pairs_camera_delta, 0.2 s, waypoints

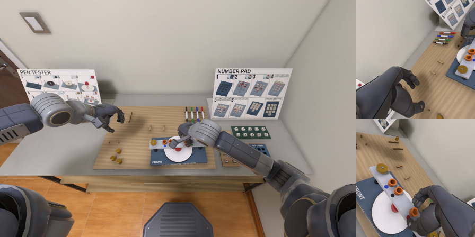R 34 103 630, 3 64 76, -40 -69 60, 36, tips 15 22 124, 24 75 125, 6 72 125, -10 41 61, -22 39 55. L -261 28 570, 0 62 79, -38 73 -57, 38, tips 15 -20 125, 24 -74 125, 6 -73 125, -10 -40 66, -21 -39 59. Base. Head 0 52. Camera 675, 0 -62 -79

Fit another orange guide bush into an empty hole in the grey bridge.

R: position x=+0 y=+0 z=+0 grip=-1 thumb thumb_x=+0 thumb_y=+0 thumb_z=+0 index index_x=-1 index_y=-2 index_z=+1 middle middle_x=+0 middle_y=-1 middle_z=+0 ring ring_x=+0 ring_y=-1 ring_z=+5 little little_x=+0 little_y=+0 little_z=+3 | L: position x=+0 y=+0 z=+0 grip=+1 thumb thumb_x=+0 thumb_y=+0 thumb_z=+0 middle middle_x=+0 middle_y=+0 middle_z=+0 ring ring_x=+0 ring_y=+0 ring_z=+0 little little_x=+0 little_y=+0 little_z=+0 | base forward=+0 left=+0 turn_left=+0.0
